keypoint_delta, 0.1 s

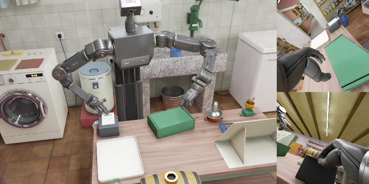R -234 925 1267, 62 42 -66, 7 -87 -50, 0, tips 13 33 104, 19 43 104, 5 47 106, -8 33 53, -18 33 49. L 249 827 1179, 1 100 0, 90 0 44, 40, tips 13 -13 105, 20 -66 105, 5 -65 105, -9 -34 55, -18 -33 50. Base. Camera 1004, -2 52 85, 100 4 0

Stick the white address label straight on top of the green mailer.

R500500499501500501501500501t501508497i500499499m499493497r500500498l501500498 L500500500504500501496500497t500500500i500500500m500500500r500500500l500500500 B500500500
